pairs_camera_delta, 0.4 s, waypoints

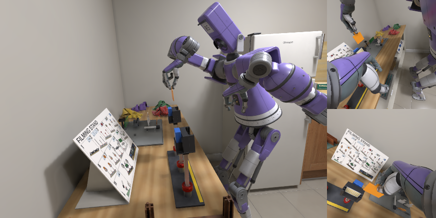R 39 -114 910, 5 97 26, -100 5 2, 0, tips 15 39 124, 24 52 126, 6 53 125, -10 42 56. L 310 1 762, 24 88 42, 70 14 -70, 29, tips 15 -16 124, 15 -78 125, 7 -43 74, -10 -40 66. Base. Camera 1283, -6 -97 -25

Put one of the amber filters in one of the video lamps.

R: position x=+14 y=+22 z=-54 rotation rx=-0.4 ry=+0.2 rz=-0.6 thumb thumb_x=+1 thumb_y=+11 thumb_z=-4 index index_x=-2 index_y=-6 index_z=-2 middle middle_x=-1 middle_y=-4 middle_z=-2 ring ring_x=+0 ring_y=+0 ring_z=+0 | L: position x=+0 y=+1 z=+0 rotation rx=+0.1 ry=+0.0 rz=+0.0 thumb thumb_x=-1 thumb_y=+1 thumb_z=+0 index index_x=+0 index_y=+0 index_z=+0 middle middle_x=+0 middle_y=+0 middle_z=+0 ring ring_x=+0 ring_y=+0 ring_z=-1
